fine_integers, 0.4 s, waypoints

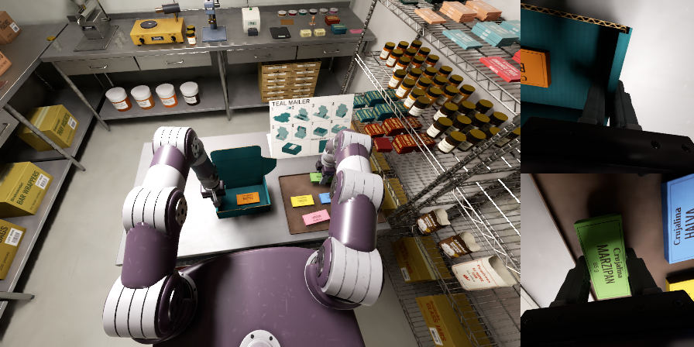R 524 -387 36, 0 0 -100, -99 11 0, 48. L 466 120 47, 0 0 -100, -2 100 0, 13. Base. Head -8 56. Camera 15 -12 901, 55 -8 -83, -14 -99 0
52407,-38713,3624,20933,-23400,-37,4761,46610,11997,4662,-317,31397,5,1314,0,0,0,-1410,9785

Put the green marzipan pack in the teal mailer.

51516,-36311,12814,21040,-23321,-15,4478,46587,12007,4681,-326,31395,12,24,1,-3,-1,-1404,9781
